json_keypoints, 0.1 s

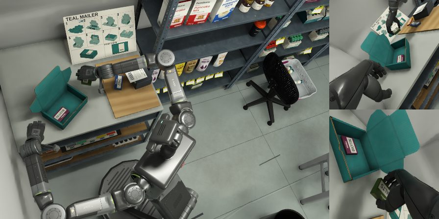R 598 -192 988, 16 -26 -95, 85 52 0, 49, tips 15 15 124, 21 80 125, 4 79 126, -13 74 121, -27 74 110. L 556 211 1027, 15 -10 -98, -55 82 -16, 43, tips 15 -18 124, 21 -76 125, 4 -76 125, -13 -77 122, -28 -78 109. Base. Camera 29 537 2620, 6 -46 -88, -82 -53 22
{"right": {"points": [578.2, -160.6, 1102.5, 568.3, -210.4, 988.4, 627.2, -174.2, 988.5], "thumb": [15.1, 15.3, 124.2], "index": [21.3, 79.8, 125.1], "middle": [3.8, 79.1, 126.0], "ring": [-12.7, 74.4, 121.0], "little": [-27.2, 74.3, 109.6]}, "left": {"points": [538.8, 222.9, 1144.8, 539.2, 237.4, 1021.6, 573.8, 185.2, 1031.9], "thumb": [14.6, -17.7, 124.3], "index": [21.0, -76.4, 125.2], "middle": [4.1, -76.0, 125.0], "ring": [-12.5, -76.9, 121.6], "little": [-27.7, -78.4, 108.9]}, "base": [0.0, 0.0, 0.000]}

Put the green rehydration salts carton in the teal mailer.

{"right": {"points": [586.4, -111.4, 1102.3, 574.9, -156.0, 988.3, 625.3, -136.1, 988.3], "thumb": [15.0, 36.3, 120.2], "index": [21.0, 68.9, 123.9], "middle": [4.7, 68.7, 123.5], "ring": [-12.5, 73.7, 120.9], "little": [-27.3, 74.1, 109.6]}, "left": {"points": [538.6, 222.9, 1144.6, 539.0, 237.4, 1021.3, 573.6, 185.2, 1031.7], "thumb": [14.7, -17.6, 124.3], "middle": [4.0, -76.8, 125.1], "ring": [-12.5, -77.4, 121.6], "little": [-27.7, -78.2, 109.0]}}
